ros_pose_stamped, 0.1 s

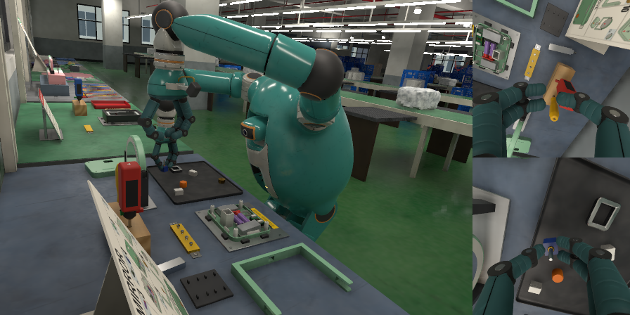R 444 -105 62, 1 0 -100, -85 -53 -1, 16, tips 0 -17 146, 12 15 147, -12 16 146. L 511 351 290, 2 0 -100, 86 50 1, 13, tips 0 15 129, 12 -14 131, -12 -14 131. Base. Camera 614 1018 483, -35 -88 -31, -94 34 9
right_pose: {position: {x: 0.4437, y: -0.1052, z: 0.0624}, orientation: {x: -0.876, y: 0.483, z: -0.003, w: 0.002}}
right_gripper: {position: 0.0155}
right_thumb: {thumb_x: 0.0000, thumb_y: -0.0173, thumb_z: 0.1458}
right_index: {index_x: 0.0115, index_y: 0.0149, index_z: 0.1470}
right_middle: {middle_x: -0.0115, middle_y: 0.0158, middle_z: 0.1464}
left_pose: {position: {x: 0.5109, y: 0.3508, z: 0.2899}, orientation: {x: 0.499, y: 0.867, z: 0.004, w: 0.007}}
left_gripper: {position: 0.0126}
left_thumb: {thumb_x: 0.0000, thumb_y: 0.0153, thumb_z: 0.1291}
left_index: {index_x: 0.0115, index_y: -0.0144, index_z: 0.1308}
left_middle: {middle_x: -0.0115, middle_y: -0.0143, middle_z: 0.1307}
base: {forward: 0.0000, left: 0.0000, turn_left: 0.000}

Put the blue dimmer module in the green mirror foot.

right_pose: {position: {x: 0.4107, y: -0.0521, z: 0.0687}, orientation: {x: -0.788, y: 0.616, z: -0.003, w: 0.001}}
right_gripper: {position: 0.0008}
right_thumb: {thumb_x: 0.0000, thumb_y: -0.0112, thumb_z: 0.1440}
right_index: {index_x: 0.0115, index_y: 0.0089, index_z: 0.1450}
right_middle: {middle_x: -0.0115, middle_y: 0.0123, middle_z: 0.1456}
left_pose: {position: {x: 0.5111, y: 0.3515, z: 0.2895}, orientation: {x: 0.499, y: 0.867, z: 0.004, w: 0.007}}
left_gripper: {position: 0.0125}
left_thumb: {thumb_x: 0.0000, thumb_y: 0.0149, thumb_z: 0.1285}
left_index: {index_x: 0.0115, index_y: -0.0147, index_z: 0.1309}
left_middle: {middle_x: -0.0115, middle_y: -0.0144, middle_z: 0.1310}
base: {forward: -0.0002, left: 0.0002, turn_left: 0.000}
